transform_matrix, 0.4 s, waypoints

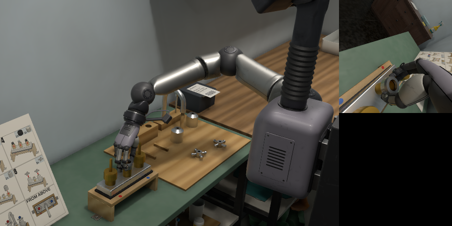R 466 55 129, 0 -2 -100, -4 100 -2, 28, tips 12 19 104, 20 59 105, 6 59 105, -8 34 50. Base. Camera -210 1127 928, 41 -79 -45, -87 -49 7
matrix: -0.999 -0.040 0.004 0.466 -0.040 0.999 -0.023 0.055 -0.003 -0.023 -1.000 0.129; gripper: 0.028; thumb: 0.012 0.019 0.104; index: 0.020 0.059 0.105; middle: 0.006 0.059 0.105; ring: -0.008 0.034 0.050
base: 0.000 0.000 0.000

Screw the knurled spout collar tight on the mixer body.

matrix: -0.826 0.563 -0.003 0.466 0.563 0.826 0.000 0.055 0.003 -0.002 -1.000 0.129; gripper: 0.013; thumb: 0.014 0.036 0.100; index: 0.019 0.050 0.103; middle: 0.005 0.049 0.102; ring: -0.008 0.034 0.048
